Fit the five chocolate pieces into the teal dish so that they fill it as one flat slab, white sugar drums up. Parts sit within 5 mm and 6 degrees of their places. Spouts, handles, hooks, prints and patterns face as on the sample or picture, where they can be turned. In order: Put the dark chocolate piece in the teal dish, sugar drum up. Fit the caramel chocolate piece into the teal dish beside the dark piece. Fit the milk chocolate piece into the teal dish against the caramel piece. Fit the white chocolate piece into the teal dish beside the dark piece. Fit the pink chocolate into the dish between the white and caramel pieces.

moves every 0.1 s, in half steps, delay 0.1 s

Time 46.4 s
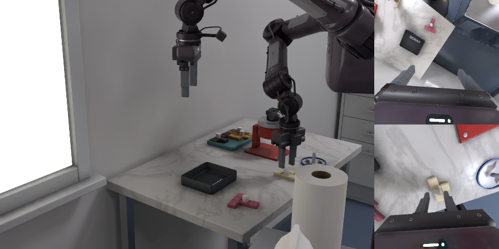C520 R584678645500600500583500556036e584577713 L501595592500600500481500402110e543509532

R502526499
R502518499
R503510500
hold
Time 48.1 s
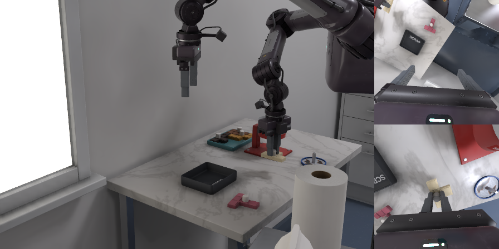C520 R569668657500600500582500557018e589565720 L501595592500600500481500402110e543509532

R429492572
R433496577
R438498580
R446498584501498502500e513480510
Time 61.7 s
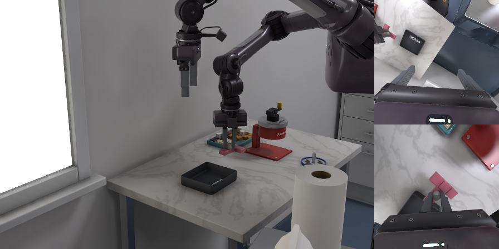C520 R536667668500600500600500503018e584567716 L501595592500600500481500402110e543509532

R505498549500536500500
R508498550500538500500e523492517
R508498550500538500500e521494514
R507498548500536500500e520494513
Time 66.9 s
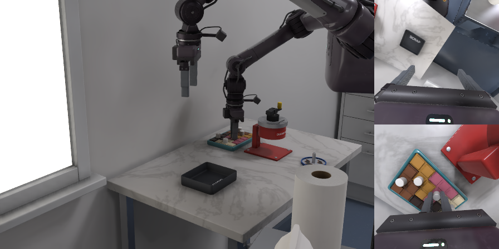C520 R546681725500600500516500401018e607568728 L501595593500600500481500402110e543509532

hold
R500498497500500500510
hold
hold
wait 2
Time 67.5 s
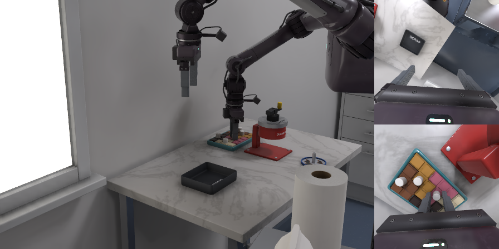C520 R546681725500600500516500401028e607568727 L501595593500600500481500402110e543509532

R503496498
R503492498
R502482499
R503472498500500500532
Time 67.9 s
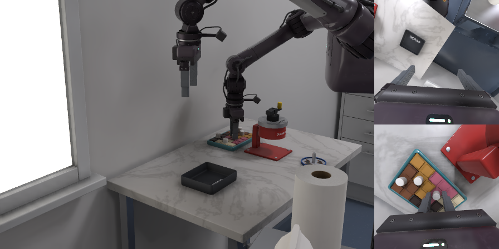C520 R546679725500600500516500401028e607567728 L501595593500600500481500402110e543509532

R505456496
R508442494
R511432489
R518428484
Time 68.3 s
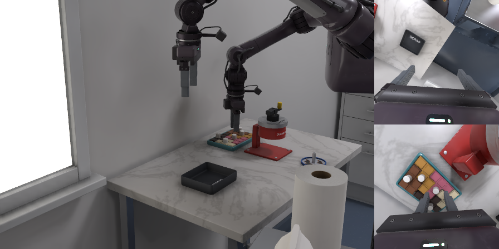C520 R547668724500600500516500401050e612562730 L501595593500600500481500402110e543509532

R521432481
R523444480
R519460483
R515474486
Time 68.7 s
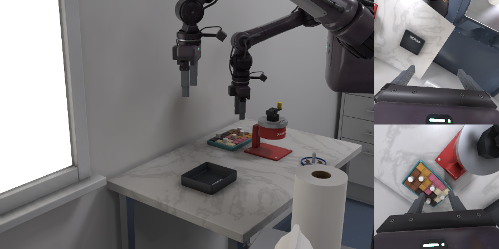C520 R552655721500600500516500401060e619557732 L501595592500600500481500402110e543509532

R508484491
R505490494
hold
hold
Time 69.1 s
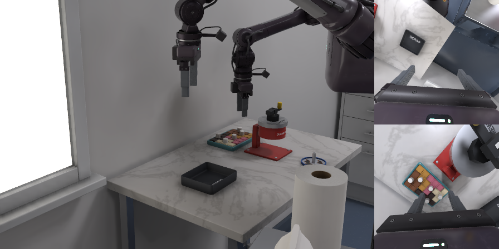C520 R553653720500600500516500401060e620557732 L501595593500600500481500402110e543509532

hold
hold
hold
hold
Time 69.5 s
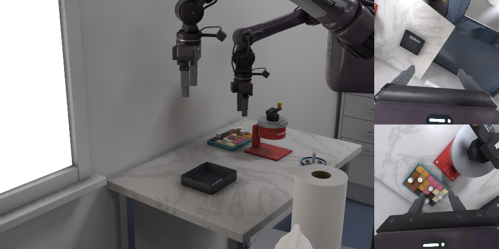C520 R553653720500600500516500401060e620557732 L501595593500600500481500402110e543509532

hold
hold
hold
hold
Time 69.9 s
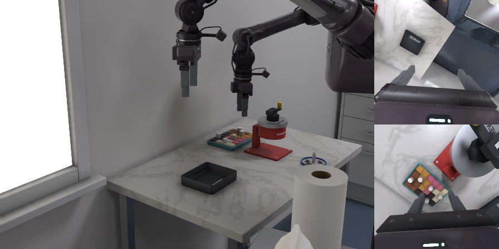C520 R553653720500600500516500401060e620557732 L501595593500600500481500402110e543509532

done
